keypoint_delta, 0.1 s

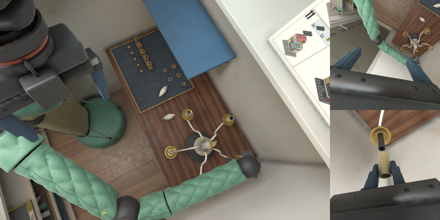R 439 916 -35, 47 88 4, -8 -1 100, 28. L -145 283 67, -3 96 -29, 77 20 61, 110. Base. Camera 1215, 2 97 24, 100 -2 0

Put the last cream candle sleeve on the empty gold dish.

R500505500500500505501500495 L500500500500500500500500500 B500500500
